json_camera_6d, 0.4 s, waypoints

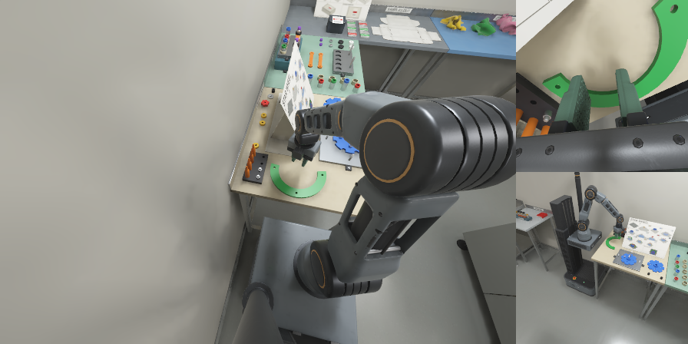R 159 -49 662, 6 51 86, 82 47 -33, 31. Base. Head 12 60. Camera 641, 0 -50 -87
{"arm": {"position": [0.159, -0.049, 0.662], "rotation": [0.571, -0.722, 0.391, 0.819, 0.466, -0.334], "gripper": 0.031}, "base": [0.000, 0.000, 0.000], "head": [0.210, 1.049]}

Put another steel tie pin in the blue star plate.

{"arm": {"position": [0.015, -0.035, 0.688], "rotation": [0.671, -0.644, 0.369, 0.742, 0.580, -0.337], "gripper": 0.031}, "base": [0.000, 0.000, 0.000], "head": [0.209, 1.048]}
